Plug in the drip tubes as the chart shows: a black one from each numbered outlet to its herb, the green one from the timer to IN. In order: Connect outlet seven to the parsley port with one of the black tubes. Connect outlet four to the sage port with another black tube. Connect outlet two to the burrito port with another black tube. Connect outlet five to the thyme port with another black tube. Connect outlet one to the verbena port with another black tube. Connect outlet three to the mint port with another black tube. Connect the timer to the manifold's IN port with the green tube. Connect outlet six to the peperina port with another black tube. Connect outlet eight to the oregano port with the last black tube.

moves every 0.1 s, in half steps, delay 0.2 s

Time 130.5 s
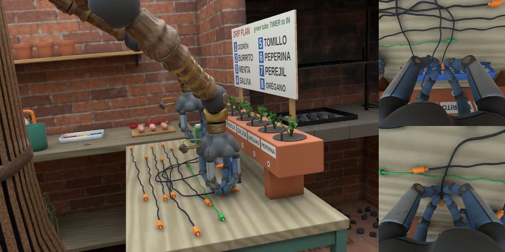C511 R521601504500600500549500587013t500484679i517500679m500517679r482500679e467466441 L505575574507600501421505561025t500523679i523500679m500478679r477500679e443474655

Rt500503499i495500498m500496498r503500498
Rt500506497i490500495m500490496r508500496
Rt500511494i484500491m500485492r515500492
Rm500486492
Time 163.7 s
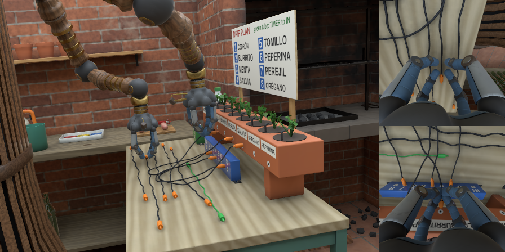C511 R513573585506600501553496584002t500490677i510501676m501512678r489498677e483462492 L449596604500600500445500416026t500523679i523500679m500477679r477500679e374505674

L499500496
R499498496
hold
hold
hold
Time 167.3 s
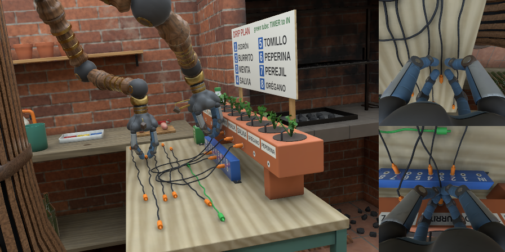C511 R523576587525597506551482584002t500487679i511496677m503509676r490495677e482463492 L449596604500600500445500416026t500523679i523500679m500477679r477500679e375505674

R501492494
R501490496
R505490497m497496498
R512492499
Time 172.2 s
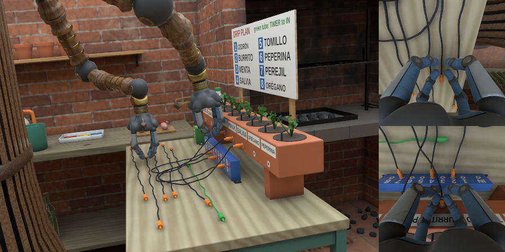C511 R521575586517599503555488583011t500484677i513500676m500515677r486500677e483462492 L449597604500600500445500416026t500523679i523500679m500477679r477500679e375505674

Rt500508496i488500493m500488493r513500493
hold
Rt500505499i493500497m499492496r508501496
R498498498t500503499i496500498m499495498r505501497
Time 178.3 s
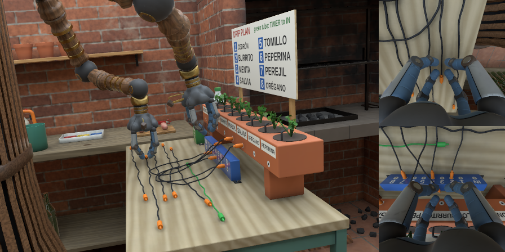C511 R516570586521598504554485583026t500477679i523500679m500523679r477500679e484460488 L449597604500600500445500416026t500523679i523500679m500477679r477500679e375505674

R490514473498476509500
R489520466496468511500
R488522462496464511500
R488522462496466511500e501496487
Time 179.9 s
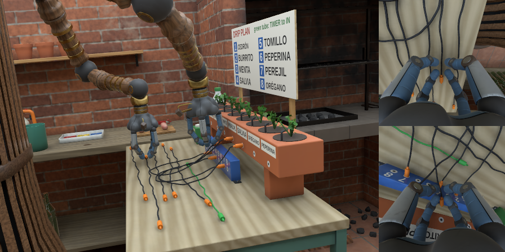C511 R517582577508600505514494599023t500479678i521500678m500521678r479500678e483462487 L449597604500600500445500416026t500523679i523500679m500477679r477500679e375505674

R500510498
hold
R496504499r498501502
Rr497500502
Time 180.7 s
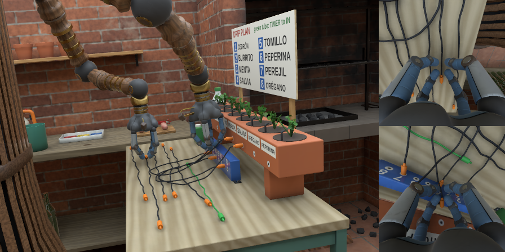C511 R518585578509599506514493599018t500482679i520500680m500519680r484500678e482463487 L449597604500600500445500416026t500523679i523500679m500477679r477500679e375505674

Rt500504498i493500497m500493497r503500499
Rt500508496i488500494m500488494r509500495
Rt500510494i485500491m500484491r513501492
Rt500505498i493500496m499490495r507501496
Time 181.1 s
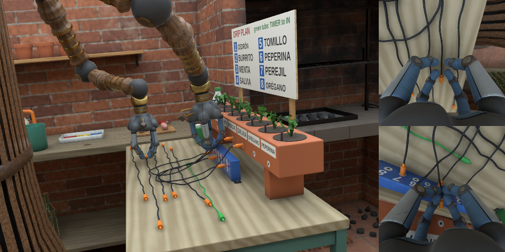C511 R518585578509599506514493599008t500487678i513500677m501515678r487499677e482463488 L449597604500600500445500416026t500523679i523500679m500477679r477500679e374505674

Rt500501500i498501499m499496498r502501499
Rm499496498
Rt500502499i496501498m499495497r503502499
Rm499494497r504502498
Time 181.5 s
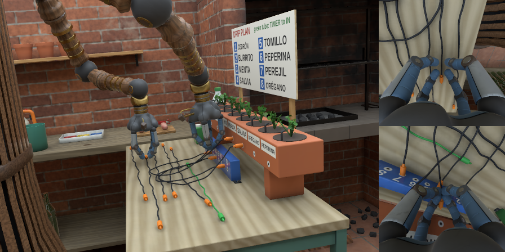C511 R518585578509599506514493599006t500488677i512500677m501513678r488498677e482463488 L449597604500600500445500416026t500523679i523500679m500477679r477500679e374505674

Rt500502499i497500499r504502499
Rm499495497
Rm499494497
Ri496500498
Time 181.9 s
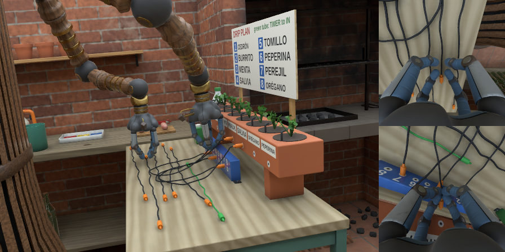C511 R518585578509599506514493599006t500488678i512500677m501514678r488499677e482463488 L449597604500600500445500416026t500523679i523500679m500477679r477500679e374505674

Rt500503498i495500497m499493496r505501497
R498496498t500507496i490500494m499487493r510501494
R497492496t500511494i484500490m499482489r516501490
R493482495m499482489e505488497
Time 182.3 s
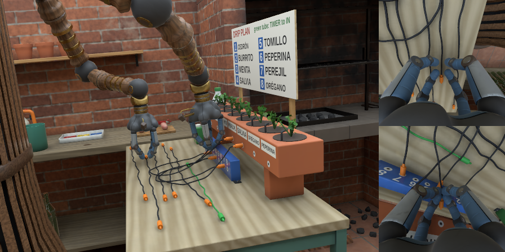C511 R518585578509599506514493599005t500489677i511500677m501513678r489499677e482463488 L449597604500600500445500416026t500523679i523500679m500477679r477500679e374505674

R487474495500502500500t500510494i484500490m499482489e507484492
R484470501500512502500t500510494i484500490r516501490e506488499
R482466512499524504500t500511493i483500489m499481488r517501489
R484466522497534505500t500514491i480500486m499478485r521501486
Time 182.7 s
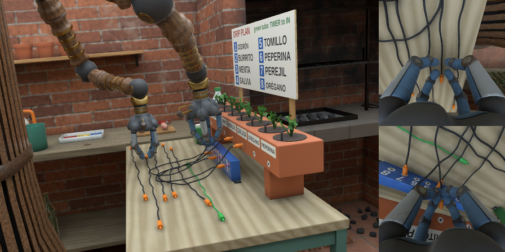C511 R516580577508599505518493598002t500490677i510500676m501512677r489499676e484460486 L449597604500600500445500416026t500523679i523500679m500477679r477500679e374505674

R485470528497540507500t500516489i476500483m499474482r525501483
R489478527499536504500t500519487i472500479m499470478r528501480
R496486519498528502500t500521485i469500476m499467475r531501476
R498492509t500523483i466500473m499465472r534501473
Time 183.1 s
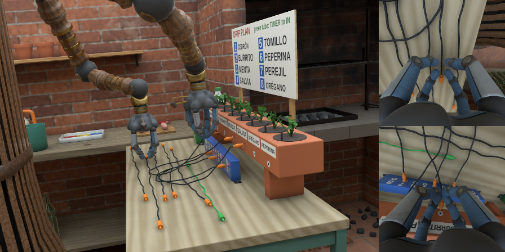C511 R513574583506600502544496590001t500490677i510500676m501511677r490499676e484460490 L449597604500600500445500416026t500523679i523500679m500477679r477500679e375505674

R498496500500504500500e502496510
hold
hold
R504500497
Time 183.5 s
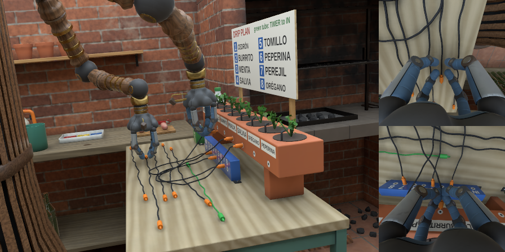C511 R513573584505600501550496587001t500490676i509500676m501511677r490500676e484460492 L449597604500600500445500416026t500523679i523500679m500477679r477500679e375505674

R508502500
R513502501500498500500
R516504501
R518504500502498500500
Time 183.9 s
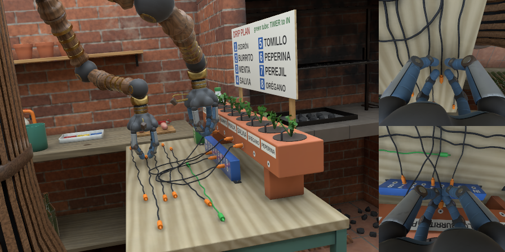C511 R515574585505600501549497587001t500490676i509500676m501510677r490500676e484460493 L449597604500600500445500416026t500523679i523500679m500477679r477500679e374505674

R513504501
R510504500
R508504500
R506502501
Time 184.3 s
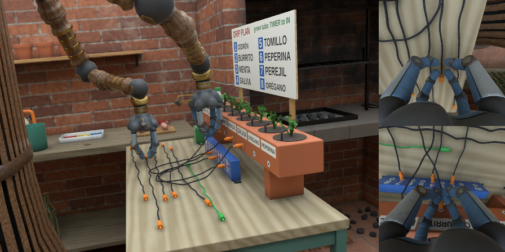C511 R519575585505600502548496588001t500490676i509500676m501510677r490500676e483461494 L449597604500600500445500416026t500523679i523500679m500477679r477500679e374505674

R504502499
R505496497501502494500
R505492497504504489500
R505490497504502489500
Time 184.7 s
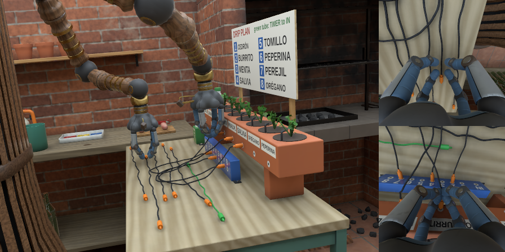C511 R520576586507600502549495587001t500490676i510500676m501510677r490499676e483461495 L449597604500600500445500416026t500523679i523500679m500477679r477500679e374505674

R508492498503502493500e505490503
R508494500501502496500e504492507
R509496502501502494500
R508500500
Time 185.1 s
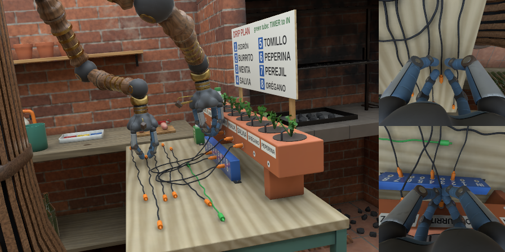C511 R521575586512599504550491586000t500490676i510500676m501510676r490499676e484460494 L449596604500600500445500416026t500523679i523500679m500477679r477500679e375505674

R508502498501502496500
R509502496501502496500r533501474
R511500494
R513494493501500496500
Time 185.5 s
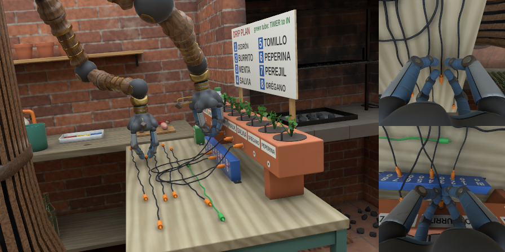C511 R521576586514599504550489586000t500490676i510499676m502510676r490499676e484460494 L449596604500600500445500416026t500523679i523500679m500477679r477500679e375505674

R513492495501502494500
R512494499501502496500
hold
hold
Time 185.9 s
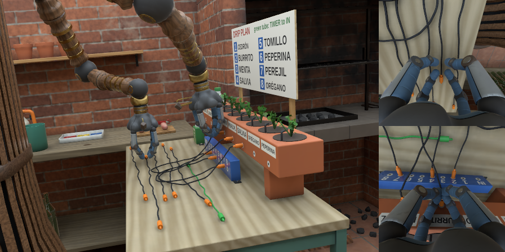C511 R521575586516599504550488586000t500490677i510499676m502510676r491499676e484460493 L449596604500600500445500416026t500523679i523500679m500477679r477500679e375505674

hold
R514496497501502496500
R518496498501502494500
R518498500502502491500
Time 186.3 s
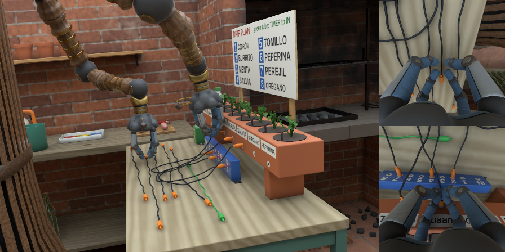C511 R522575586517599504551488585000t500490677i510499676m502510676r491499676e484460493 L449597604500600500445500416026t500523679i523500679m500477679r477500679e375505674

R522496499504502489500
R524496499502502491500
R527496501502502491500
hold
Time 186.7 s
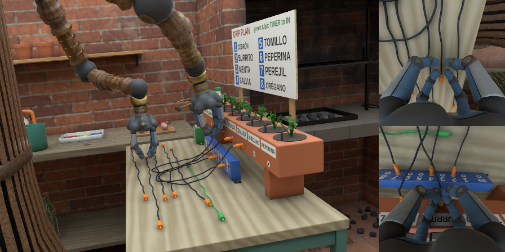C511 R523576586521598505550485585000t500489677i510498676m503509676r491498675e483461493 L449596604500600500445500416026t500523679i523500679m500477679r477500679e375505674

hold
R511496496t500523484i469502475m497470476r530503477
R501496494t500520487i472503480m497474481r526503481
R499496494500502498500t500513491i481502486m497483487r518503487
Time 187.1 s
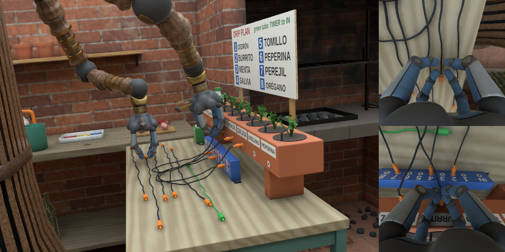C511 R523576586523597506551483585000t500489677i510498676m503508676r491497675e483461492 L449596604500600500445500416026t500523679i523500679m500477679r477500679e375505674

R499496496t500499498i498502497m498500497r501502498
Rt500490502i511502502m498512502r488502503
Rt500488502i513502503m498514503r486502503
Rt500489503i513502504m497513504r486503504
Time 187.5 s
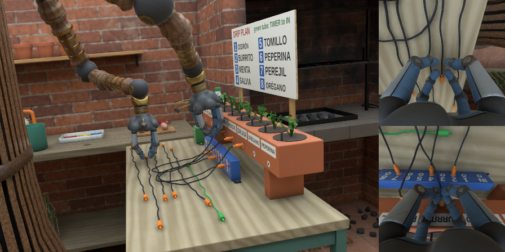C511 R522576586523597506551483584008t500485677i512499676m503513676r488498676e483461491 L449597604500600500445500416026t500523679i523500679m500477679r477500679e375505674

R497496496t500495501i506500501m498509502r494501501
R493488495t500500501i501500500m498505501e504490499
R487476495t500502500m499500500r501500500e507484494
R472466494499500504500m500497499e508480488
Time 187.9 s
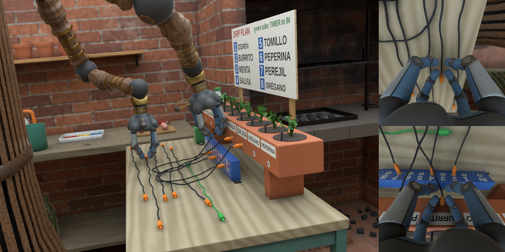C511 R522574586523597506551483584031t500476679i523500679m500526679r476500679e484460490 L449597604500600500445500416026t500523679i523500679m500477679r477500679e375505674

R453462489498500511500
R433466483495500517500
R421476474495504524500
R429488452496516519500e496504462
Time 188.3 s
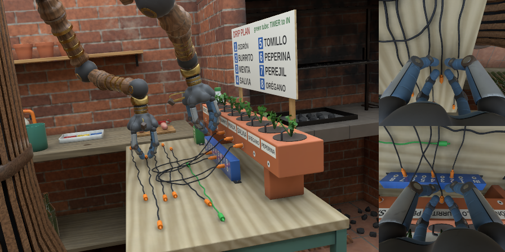C511 R512567584517598504552488584027t500477679i523500679m499524679r477500679e485457486 L449597604500600500445500416026t500523679i523500679m500477679r477500679e374505674

R444498430497530513500e490508443
R457506413500538508500e482516426
R463510403499544506500e476520415
R469512400499546504500e469522412
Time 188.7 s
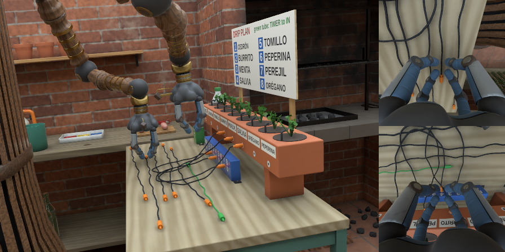C511 R499566570507600501568494573026t500477679i523500679m500523679r477500679e483459473 L449597604500600500445500416026t500523679i523500679m500477679r477500679e374505674

R469512400501546504500e463522412
R469510402501546504500e459518411
R469510402498546502500
R471510402498546502500
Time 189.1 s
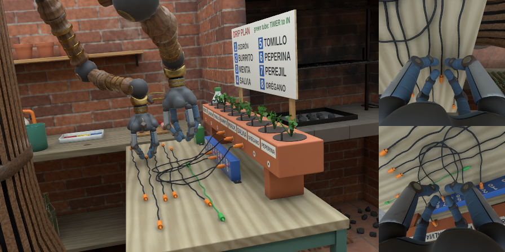C511 R493569548505600500590496544026t500477679i523500679m500523679r477500679e474463452 L449597604500600500445500416026t500523679i523500679m500477679r477500679e374505674

R471510402500546502500e441516416
R471510402500546502500e440512419
R473512401500546502500e434512422
R473512401501546504500e429510423
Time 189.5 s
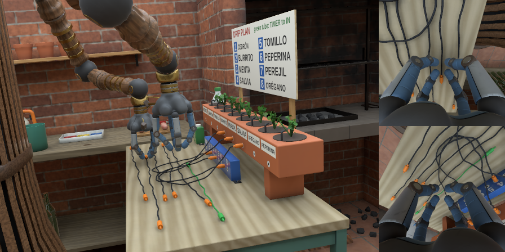C511 R487571527503600499599497510026t500477679i523500679m500523679r477500679e461467432 L449597604500600500445500416026t500523679i523500679m500477679r477500679e375505674

R473510401500544502500
R473510401500544502500
R473510401500546502500
R473510401500546502500e416498442
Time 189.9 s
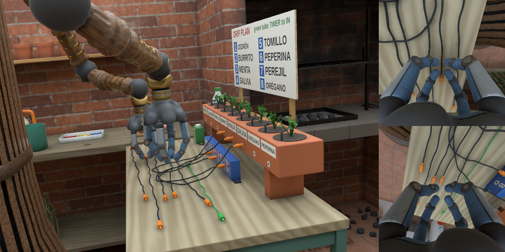C511 R481574505501600500597499475026t500477679i523500679m500523679r477500679e442469414 L449596604500600500445500416026t500523679i523500679m500477679r477500679e375505674

R474516405500542502500e420496449
R479536421500530500500e434504467
R483556440500516500500
R487570456498508500500
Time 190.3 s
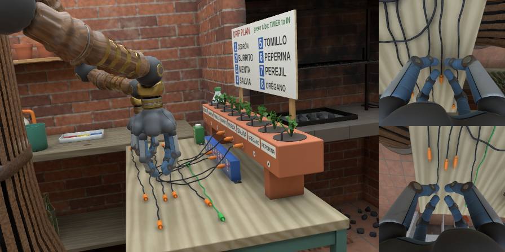C511 R476579484500600501585500447026t500477679i523500679m500523679r477500679e424469403 L449596603500600500445500416026t500523679i523500679m500477679r477500679e375505674

R489572468
R490558484
R496536493
R496516499
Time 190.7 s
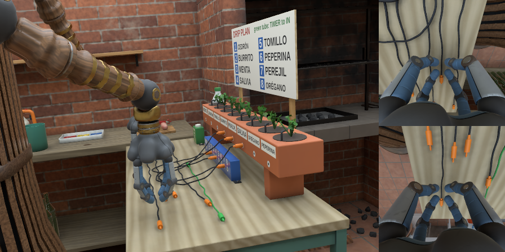C511 R474594477500600500583500444026t500477679i523500679m500523679r477500679e418474404 L449596603500600500445500416026t500523679i523500679m500477679r477500679e375505674

hold
hold
hold
hold
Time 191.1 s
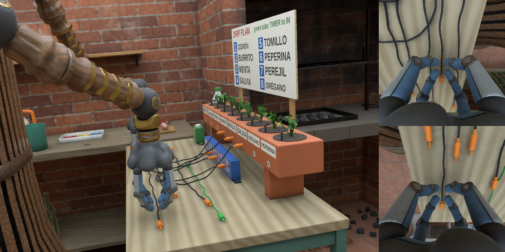C511 R474596476500600500583500444026t500477679i523500679m500523679r477500679e418475404 L449596603500600500445500416026t500523679i523500679m500477679r477500679e375505674

hold
R498498502
R499498504
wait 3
R499502488 L495502513
R503506475e500490492 L493506526
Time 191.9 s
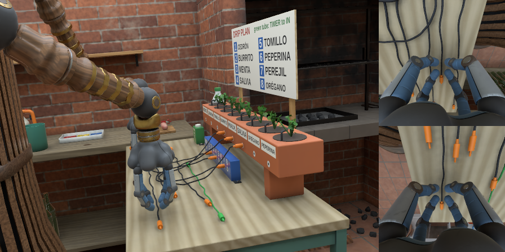C511 R474596477500600500583500444026t500477679i523500679m500523679r477500679e418475405 L449596603500600500445500416026t500523679i523500679m500477679r477500679e375505674

R505510466502502500500e498488490 L491510537500502498500
R503514465 L491516537
R501520477500502500500 L493520526
R498522492 L496522511
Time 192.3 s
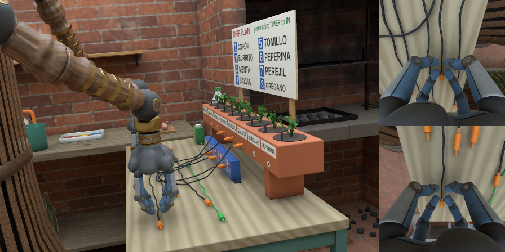C511 R475598471500600500582500443026t500477679i523500679m500523679r477500679e417473403 L448598609501600500444500417026t500523679i523500679m500477679r477500679e372503678

R498518500 L498518502
R498512502 L498514500
R498506500
hold
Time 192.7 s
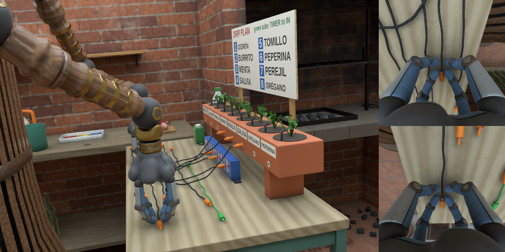C511 R475602469500600501582501443026t500478679i523500679m500523679r477500679e417475404 L448602611501600500444500417026t500523679i523500679m500477679r477500679e372503677

Rt500505500i495500500m500495500r505500500 L498508500t500495500i495500500m500505500r505500500
Rm500490500
Rt500505500m500496500 Lt500495500i495500500m500505500r505500500
Rt500505500i495500500m500495500r505500500 Lt500495500i495500500m500505500r505500500
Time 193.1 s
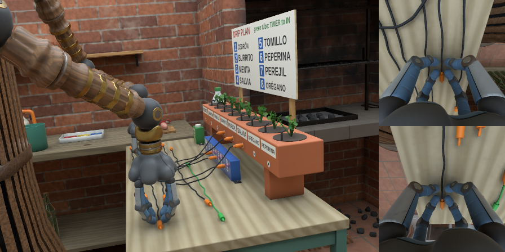C511 R475602469500600501582501443021t500480679i521500679m500521679r479500679e417475404 L448602611501600500444500417021t500520679i521500679m500479679r479500679e372503677

Ri495500500r504500500 Lt500499500i499500500m500501500r501500500
Rt500502498i496500498m500496498r503500498 Lt500496498i493500497m500507497r506500497
Rt500506497i491500495m500490495r509500495 Lt500493496i488500494m500512494r512500494
Rt500509495i487500492m500485492r514500492 Lt500491495i485500492m500515492r514500492
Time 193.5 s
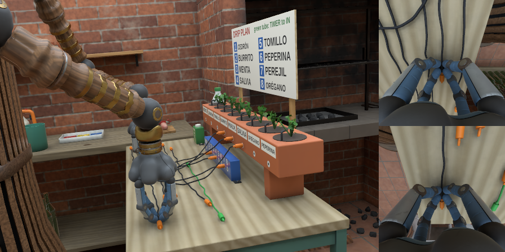C511 R475602469500600501582500443010t500486679i515500679m500515679r484500679e417475404 L448602611501600500444500417012t500516678i517500679m500484679r484500678e372503677

Rt500509496
hold
hold
hold
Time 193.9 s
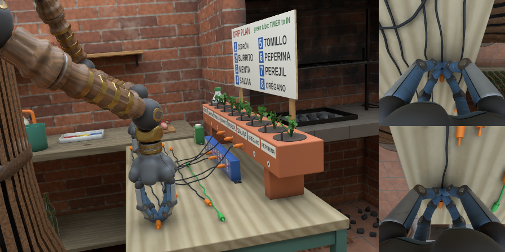C511 R475603469500600501582500443003t500489677i511500676m500511677r487498677e417476404 L448603611501600500444500417006t500513677i512500677m500487677r487501677e372503677

hold
hold
R498498500t500514491i481500487m500479486r522502486 L498500502t500486492i480500487m500521486r521499487
R500492500t500522484i469500476m500467475r533502475 L498494502t500478485i468500476m500533475r533499476
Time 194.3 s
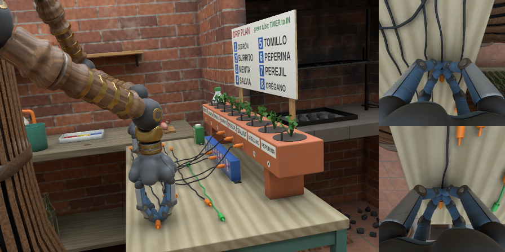C511 R475603469500600501582501443003t500489677i511500676m500511677r487498677e417475404 L448603611501600500444500417006t500513677i512500677m500487677r487501677e372503677

R498476500t500523483i467500474m500465473r535502473 L498476502t500476483i466500473m500535472r535499473
R499456504500498500500t500523483 L498458500500502500500t500481487i474500480m499529479r527500480
R505436513500494500500e518466486 L506436501500506500500t500486491i483499488m498520487r518499488
R513418522498490500500e530458488 L516420501500510500500t500488493i486499491m497516491r514498491
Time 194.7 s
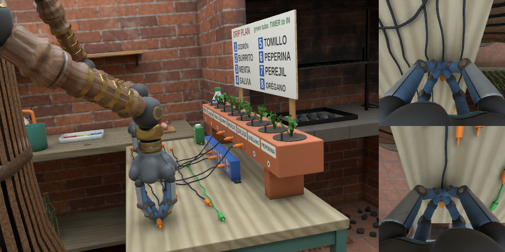C511 R476600469500600500582500443000t500490676i509500675m501510676r489498676e416473402 L448599612501600500444500417004t500513677i509501675m503489676r491502675e371502678

R519408533498486500500e539458492 L523410501500512502500t500486491i482499488m497520487r518498488
R519408543500482500500e548456496 L527406502500516502500t500483489i479499484m497524483r522498484
R516416558500474500500 L529410500502526502500t500480487i475499481m497527480r526498481
R513424571498466500500 L528414496502534500500t500478485i472499478m497531477r529498478e562462522
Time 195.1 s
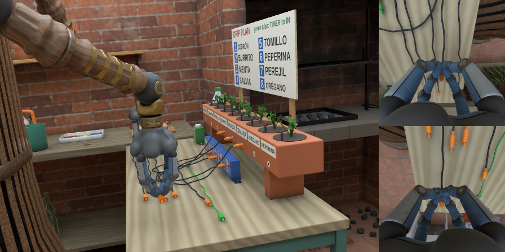C511 R479581474500600500587500450001t500490676i510500675m500510676r489498676e424463400 L452581611500600500438500422004t500513677i509501675m503489676r490502676e377497683

R509432582498460500500m500466472 L527420492502538500500t500476483i469499475m497534473r532498474e564458521
R508436588498456500500 L527422494502540500500e565456519
R509438590498456498500 L527422494500542500500e565454517
R506438589500456500500 L525422495500542500500e563452515
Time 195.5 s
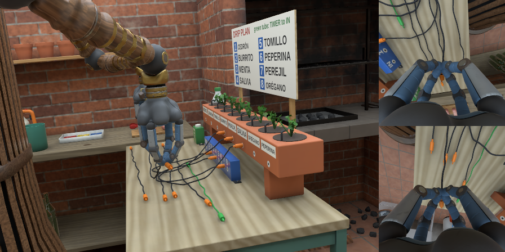C511 R482565490501600499597499476001t500490676i509500675m500510676r489498676e440456405 L459563610501600501420502440003t500512677i509501675m503489676r491502675e390488688

R506442587500456500500 L523428493502540500500e560450512
R506450585500456498500 L523436493502540500500
R499466584500456498500 L519452494500542500500
R493482581500456500500e565488568 L511468494500542500500
